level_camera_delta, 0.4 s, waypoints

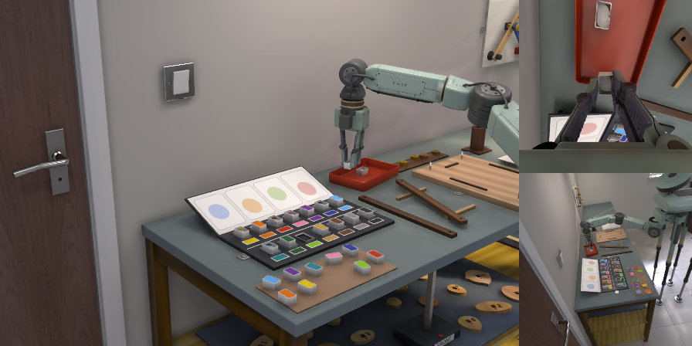R 252 616 1803, 0 100 -1, 83 0 -55, 21. Base. Camera 685, 0 34 94, 100 1 0

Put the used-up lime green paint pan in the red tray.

R519516549501517499490 B500500500
